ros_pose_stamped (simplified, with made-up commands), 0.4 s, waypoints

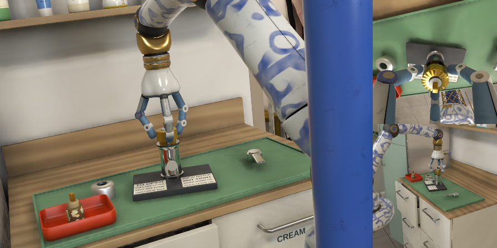R 594 8 1011, 0 0 -100, -73 -68 0, 52, tips 0 -33 146, 29 18 147, -29 18 146. Base. Camera -303 412 1278, 86 -44 -25, -48 -87 -12
pose: {position: {x: 0.5940, y: 0.0078, z: 1.0106}, orientation: {x: -0.917, y: 0.398, z: 0.000, w: 0.003}}
gripper: {position: 0.0516}
thumb: {thumb_x: 0.0000, thumb_y: -0.0333, thumb_z: 0.1464}
index: {index_x: 0.0290, index_y: 0.0176, index_z: 0.1466}
middle: {middle_x: -0.0293, middle_y: 0.0176, middle_z: 0.1464}
base: {forward: 0.0000, left: 0.0000, turn_left: 0.000}

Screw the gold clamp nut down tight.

pose: {position: {x: 0.5941, y: 0.0076, z: 1.0108}, orientation: {x: -0.999, y: -0.037, z: -0.002, w: 0.002}}
gripper: {position: 0.0602}
thumb: {thumb_x: 0.0000, thumb_y: -0.0367, thumb_z: 0.1464}
index: {index_x: 0.0325, index_y: 0.0195, index_z: 0.1465}
middle: {middle_x: -0.0334, middle_y: 0.0193, middle_z: 0.1463}
base: {forward: -0.0002, left: 0.0002, turn_left: 0.000}
